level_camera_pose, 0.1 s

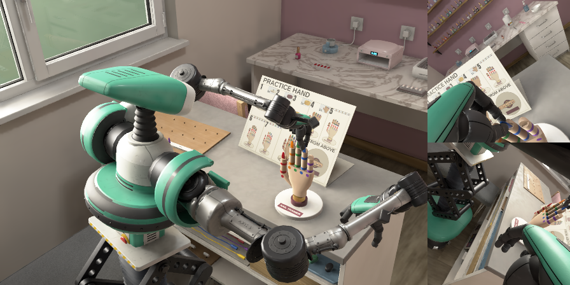R 337 862 913, 1 100 1, -70 0 71, 65, tips 15 7 124, 24 87 126, 7 87 125, -10 41 66, -21 39 60. L 240 789 1244, 11 99 10, -61 15 -78, 0, tips 15 -39 125, 17 -55 126, 7 -45 63, -10 -43 56, -22 -42 51. Base. Camera 1037, -3 52 85, 100 5 0
R584715478501600501430500571065t500500500i500500500m500500500r500500500l500500500 L560697561511599510439515422000t500500500i500500500m500500500r500500500l500500500 B500500500

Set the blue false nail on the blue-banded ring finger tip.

R584715478501600501430500571066l500501499 Lt501502500i500497500
